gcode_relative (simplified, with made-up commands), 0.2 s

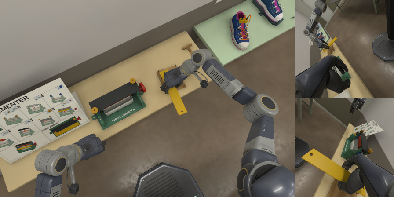R 545 -252 939, 0 0 -100, 12 99 0, 39, tips 15 19 124, 24 73 126, 6 73 126, -10 43 56, -22 42 51. L 444 190 1046, 20 12 -97, 10 99 14, 23, tips 15 -28 124, 23 -66 125, 6 -66 125, -10 -40 65, -22 -39 59. Base. Camera 286 56 1908, 26 -18 -95, -49 -87 2

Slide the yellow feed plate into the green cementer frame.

T1 G91 G1 X-1.4 Y17.5 Z2.8 A-0.1 B0.0 C-6.2 S24.4
T2 G91 G1 X-3.3 Y-4.0 Z-1.9 A3.8 B-5.3 C-5.6 S17.3
T2 M100 (thumb) -0.7 1.0 0.1
T2 M100 (index) 0.0 -0.1 -0.2
T2 M100 (middle) 0.0 -0.2 -0.1
T2 M100 (ring) 0.0 0.0 0.6
T2 M100 (little) -0.8 0.0 -0.2
